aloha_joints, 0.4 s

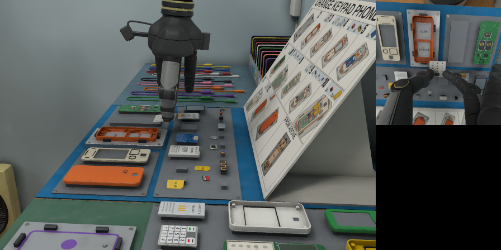R joints 19 56 23 89 -28 46 -74, 777 -48 55, -9 0 -100, 0 100 0, 18, tips 0 -21 176, 30 122 160, 0 20 178, -30 122 160. Torso joints 573. Camera 866 -775 293, -7 93 -35, 100 7 0
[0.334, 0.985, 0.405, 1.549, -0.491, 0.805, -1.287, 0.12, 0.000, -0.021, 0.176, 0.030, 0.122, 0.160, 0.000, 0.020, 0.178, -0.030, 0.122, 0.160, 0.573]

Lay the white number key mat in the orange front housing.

[0.388, 0.822, 0.325, 1.915, -0.584, 0.407, -1.214, 0.02, 0.000, -0.020, 0.175, 0.030, 0.122, 0.160, 0.000, 0.017, 0.177, -0.030, 0.122, 0.160, 0.573]
